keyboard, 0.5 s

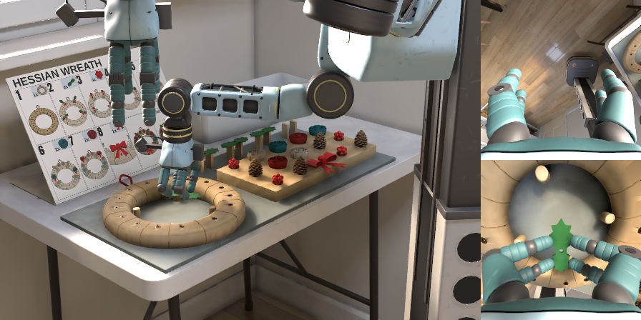R -135 702 1529, 0 100 0, 25 0 97, 20, tips 19 -17 109, 19 19 109, -19 18 109, -19 -18 109. L -136 311 985, 0 100 0, -5 0 100, 112, tips 19 66 131, 19 -66 131, -19 -66 131, -19 66 131. Base. Camera 754, 0 37 93, 100 1 0

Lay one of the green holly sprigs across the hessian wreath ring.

R> a87 r19 w15 q4 x15 L> a1
